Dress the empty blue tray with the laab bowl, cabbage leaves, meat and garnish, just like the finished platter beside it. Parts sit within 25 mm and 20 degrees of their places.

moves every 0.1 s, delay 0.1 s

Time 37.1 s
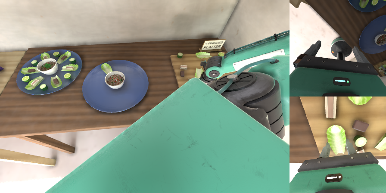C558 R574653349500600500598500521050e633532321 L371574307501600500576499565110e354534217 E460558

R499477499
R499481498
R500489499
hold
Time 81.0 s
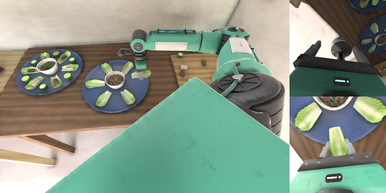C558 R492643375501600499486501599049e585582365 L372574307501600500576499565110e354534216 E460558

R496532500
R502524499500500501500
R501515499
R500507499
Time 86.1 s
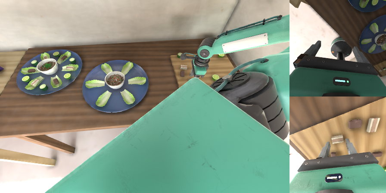C558 R570649373500600500505500600053e628535330 L372574307501600500576499565110e354534217 E460558

R499512499
R500505498
hold
hold
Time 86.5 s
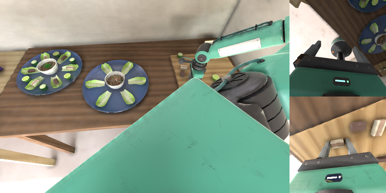C558 R569655373500600500505500600053e627538333 L372574307501600500576499565110e354534216 E460558

R500499499500500500497
R500499500500500500496
R500499499500500500497
hold
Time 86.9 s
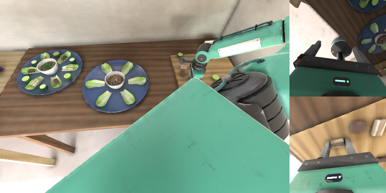C558 R569655373500600500505500600049e627538333 L372574307501600500576499565110e354534217 E460558

R500499499500500500497
hold
R499499499500500500497
hold
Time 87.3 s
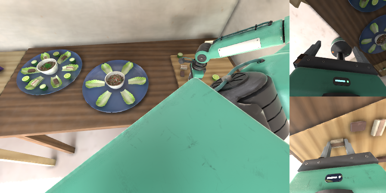C558 R569655373500600500505500600044e627538333 L372574307501600500576499565110e354534217 E460558

R500498498501500500497
hold
R500497499500500500500
R500489499
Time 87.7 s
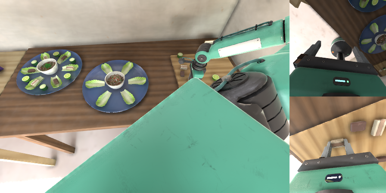C558 R569655373500600500505500600041e627538333 L372574307501600500576499565110e354534217 E460558

R500480499
R500477499
R500481498
R500489498
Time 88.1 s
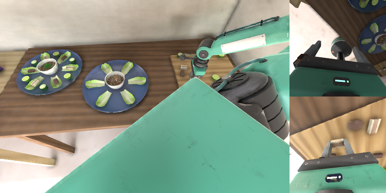C558 R569649373500600500506500600041e628535330 L372574307501600500576499565110e354534217 E460558

R500496499
hold
hold
R488494496500501500500
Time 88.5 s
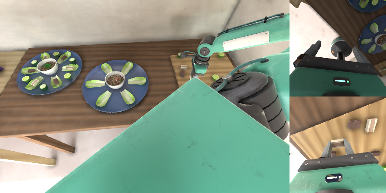C558 R569646373500600500505500600041e628533329 L371574307501600500576499565110e354534217 E460558

R474489493500503500500
R457487489500504500500
R444487487500505500500
R436490485500505500500
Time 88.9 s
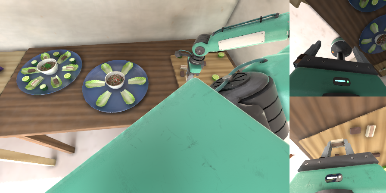C558 R559643371500600500509500600041e627537332 L371574307501600500576499565110e353534217 E460558

R434494485500506500500
R434497485500506501500
R434498485500506501500
R433499484500505500500e453555537
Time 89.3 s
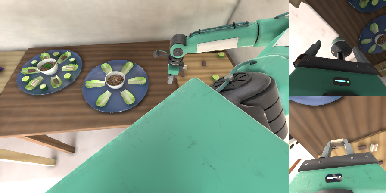C558 R531640365500600500517500598041e618556346 L372574307501600500576499565110e354534217 E460558

R433499484500505500500e445551535
R433499484500506500500e440547531
R434500484500506501500e435543525
R434499485500505501500e431536521
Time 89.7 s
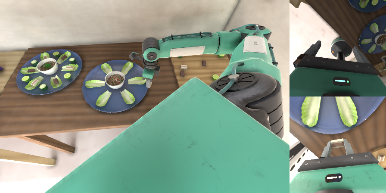C558 R503640359501600500526500597041e596577360 L372574307501600500576499565110e354534216 E460558

R434499485500505500500e428531517
R433499484500506500500e427527512
R434500484500506501500e428522506
R434500485500506501500
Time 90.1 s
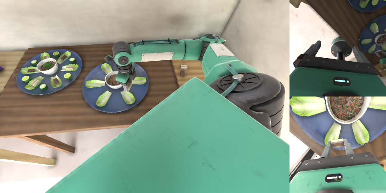C558 R475640352501600500533500594041e566591367 L372574307501600500576499565110e354534216 E460558

R437504486501505500500
R450515488501504500500
R465527491500503501500
R483533496
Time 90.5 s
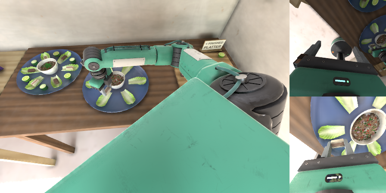C558 R449643347501600500540499591041e539598366 L372574307501600500576499565110e354534216 E460558

R496532499
R502524501
R503515500
R502507500
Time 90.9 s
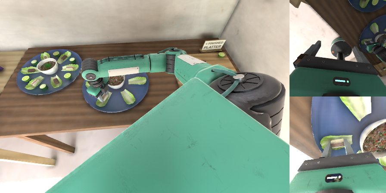C558 R444655346500600500542500591041e535604363 L372574307501600500576499565110e354534216 E460558

hold
hold
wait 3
R502499499
hold
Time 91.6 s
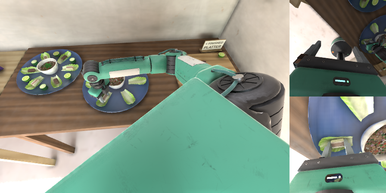C558 R444657346500600500542500591041e536604363 L372574307501600500576499565110e354534216 E460558

hold
R501499500
hold
R501499500500500500509
hold
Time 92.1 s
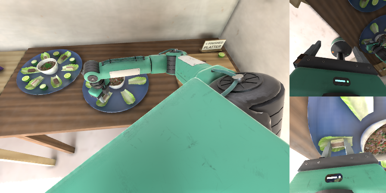C558 R444657346500600500542500591041e537604363 L372574307501600500576499565110e354534216 E460558

hold
hold
R501497499
R501487499
R502475500
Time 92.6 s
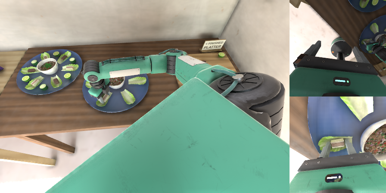C558 R444657346500600500542500591050e537604363 L372574307501600500576499565110e354534216 E460558

R512463504e507483510
R526459509e520479513
R542469515500499500500
R556485519500498500500
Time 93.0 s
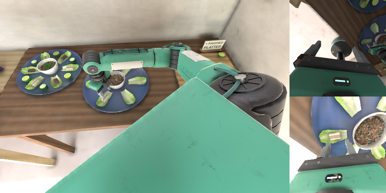C558 R450643348500600500542500591050e541598367 L372574307501600500576499565110e354534216 E460558

R562495522500496500500
R563499522500495500500
R562499522500495499500
R561499522500495499500
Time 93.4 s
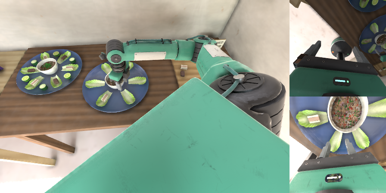C558 R474639357499600500537500593050e567591367 L372574307501600500576499565110e354534216 E460558

R561499522500494500500
R562499522500494500500
R562499522500495499500
R561499522501495499500
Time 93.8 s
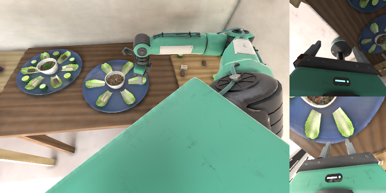C558 R500639367499600500529500596050e593579361 L372574307501600500576499565110e354534216 E460558

R561499522501494500500
R561499521500494500500
R561499522500495500500
R561499522500495499500
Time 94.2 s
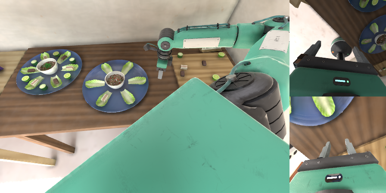C558 R526640377500600500521500598050e613562350 L372574307501600500576499565110e354534216 E460558

R558502521500495499500
R554505519501495500500
R543510515501495500500
R532513511
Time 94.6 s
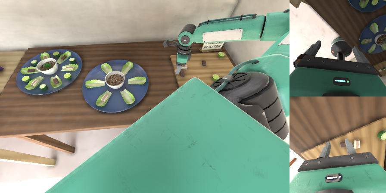C558 R550641386500600500514500599050e623547340 L372574307501600500576499565110e354534217 E460558

R518514506
R509512502500499499500
R502506499
hold
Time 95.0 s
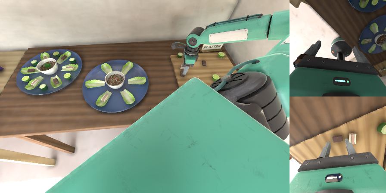C558 R560647390500600500511500599050e624545339 L371574307501600500576499565110e354534216 E460558

hold
hold
R500499499
R499499499
hold
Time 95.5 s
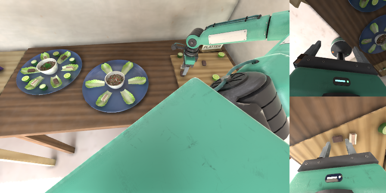C558 R560647390500600500510500599050e623545339 L372574307501600500576499565110e354534217 E460558

hold
hold
R499508499500499501500
R498516499500498501500
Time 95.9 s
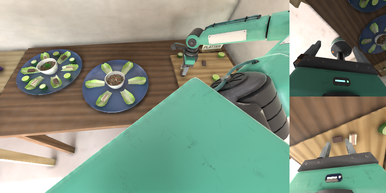C558 R560648390500600500510500599050e623546339 L372574307501600500576499565110e354534217 E460558

R499517499
R500512499
hold
R500500498
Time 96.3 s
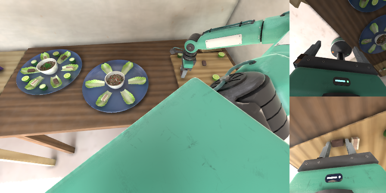C558 R559655390500600500509501600050e622549341 L372574307501600500576499565110e354534216 E460558

hold
R500499499501500499497
R500499499500500499496
R500499499500500500500
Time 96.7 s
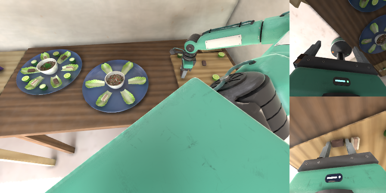C558 R559655390500600500509500600046e622549341 L372574307501600500576499565110e354534217 E460558

R500499499500500501497
hold
R500498498500500500497
R500498499
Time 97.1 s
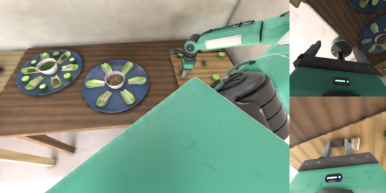C558 R559655390500600500509500600040e622549341 L372574307501600500576499565110e354534217 E460558

R500499499500500500497
R500499499
hold
R500493499
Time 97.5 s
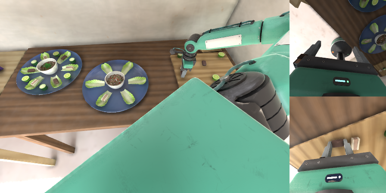C558 R559655390500600500509500600039e622549341 L372574307501600500576499565110e354534216 E460558

R500483499
R500477499
R500478498
R500485498
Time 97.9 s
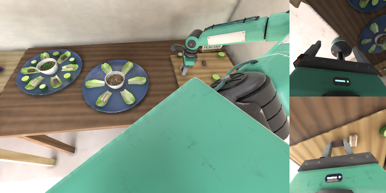C558 R559648390500600500509500600039e623546340 L372574307501600500576499565110e354534216 E460558

R500493499e500503500
R500498499e502505499
hold
hold
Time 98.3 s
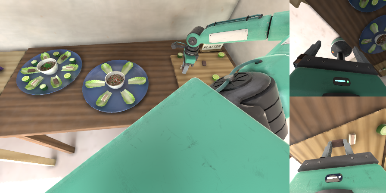C558 R560646390500600500509500600039e624546338 L372574307501600500576499565110e354534216 E460558

hold
hold
R489494494501497499500
R477490488501494500500
R462487481500490500500
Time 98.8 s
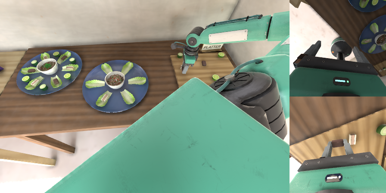C558 R558645389500600500507500600039e624546339 L372574307501600500576499565110e353534216 E460558

R452486476500488500500
R444489472500487500500
R442493471500487500500
R441497471500487500500
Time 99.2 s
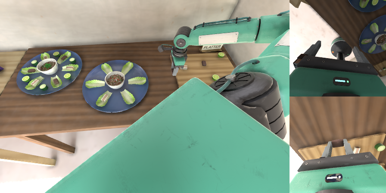C558 R539640380500600500491500600039e620554344 L372574307501600500576499565110e354534217 E460558

R441498471500486500500
R441499471500486500500
R441499471500487500500
R440500471500487500500
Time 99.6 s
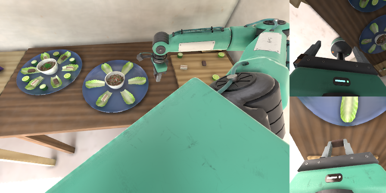C558 R514640368500600500471500596039e605570355 L372574307501600500576499565110e354534216 E460558

R440500470499487500500e441535523
R442501471500487500500
R446505473500487501500
R458517478500489501500
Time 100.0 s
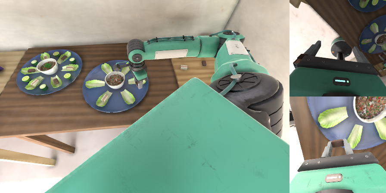C558 R488640356500600500453500588039e581585365 L372574307501600500576499565110e354534216 E460558

R473528486500492500500
R488533493
R497530498
R501522499
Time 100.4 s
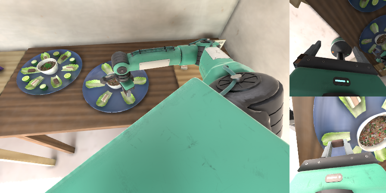C558 R475650349501600500442500582039e567595366 L372574307501600500576499565110e354534216 E460558

R501513499
R501506500
hold
hold
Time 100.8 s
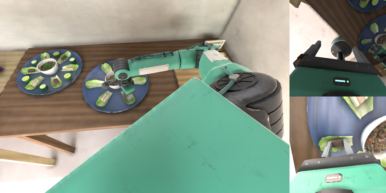C558 R475657349500600500443500582039e567597364 L372574307501600500576499565110e354534216 E460558

R501499499
hold
hold
hold
R501499499
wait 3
R500499499500500500509
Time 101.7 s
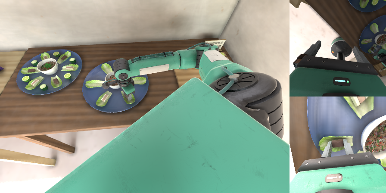C558 R476657349500600500443500582039e568597364 L372574307501600500576499565110e354534216 E460558

hold
hold
R501499500
R501493500
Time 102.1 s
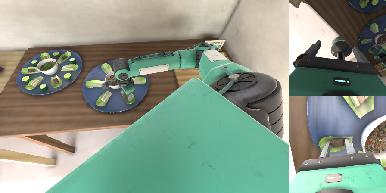C558 R475657349500600500443500582048e568597364 L372574307501600500576499565110e354534216 E460558

R501481499
R507468502
R517459508
R532462515500501500503
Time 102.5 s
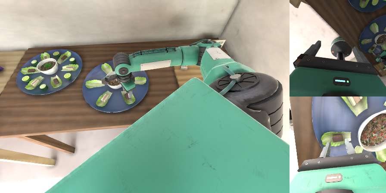C558 R478648350500600500443500582048e569595365 L372574307501600500576499565110e354534216 E460558

R548477522500503500500
R557491527500506500500
R560497529500508500500
R559499529500510500500
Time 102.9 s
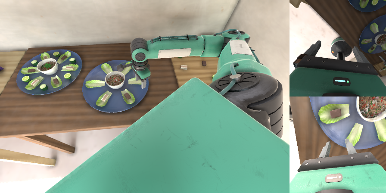C558 R497640360500600500448500585051e588582363 L372574307501600500576499565110e354534216 E460558

R559500529500511500500
R558499529500511500500
R558498529500510499500
R559498529501510499500
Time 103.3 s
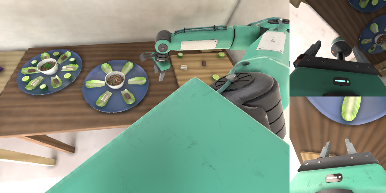C558 R523640374500600500462500592051e609566353 L372574307501600500576499565110e354534216 E460558

R559499529501511500500
R559499529500511500500
R558499528500510500500
R558498529500510500500e514481482
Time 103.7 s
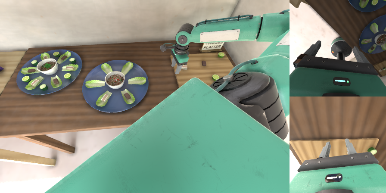C558 R548640387500600500477500597051e621551343 L372574307501600500576499565110e354534217 E460558

R558498529500511500500
R558498529501511500500
R559499528501511499500
R557500528501510499500
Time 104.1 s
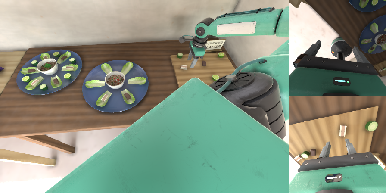C558 R573640399499600500492500600051e626543335 L372574307501600500576499565110e353534216 E460558

R553504525500510499500
R546508522500510500500
R537512518500508500500
R525513511
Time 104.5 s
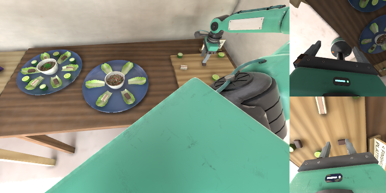C558 R594643410499600500507500600051e626541335 L371574307501600500576499565110e353534216 E460558

R512512505501502499500
R504508501
R501504499
hold
